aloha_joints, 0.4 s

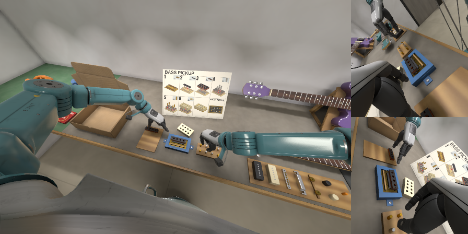R joints 86 33 -118 116 31 -43 68, 396 -49 933, 0 0 -100, 70 71 0, 12, tips 15 28 124, 16 65 125, 6 44 74. L joints 77 46 -108 77 129 -45 -84, 459 222 887, 0 0 -100, -1 100 0, 70, tips 15 12 123, 15 -101 125, 6 -44 74. Torso joints 402. Base. Head 16 50. Camera 113 21 1454, 61 18 -77, 27 -96 0
[1.347, 0.798, -1.884, 1.340, 2.259, -0.778, -1.468, 0.73, 0.015, 0.012, 0.123, 0.015, -0.101, 0.125, 0.006, -0.044, 0.074, 1.508, 0.569, -2.059, 2.030, 0.539, -0.754, 1.185, 0.12, 0.015, 0.028, 0.124, 0.016, 0.065, 0.125, 0.006, 0.044, 0.074, 0.402, 0.000, 0.000, 0.000, 0.278, 0.877]

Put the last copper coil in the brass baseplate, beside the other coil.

[1.261, 0.814, -1.806, 1.136, 2.329, -0.911, -1.672, 0.72, 0.015, 0.012, 0.122, 0.015, -0.105, 0.123, 0.006, -0.044, 0.074, 1.508, 0.569, -2.059, 2.029, 0.538, -0.754, 1.185, 0.13, 0.015, 0.027, 0.124, 0.015, 0.066, 0.126, 0.006, 0.044, 0.074, 0.403, 0.000, 0.000, 0.000, 0.276, 0.877]
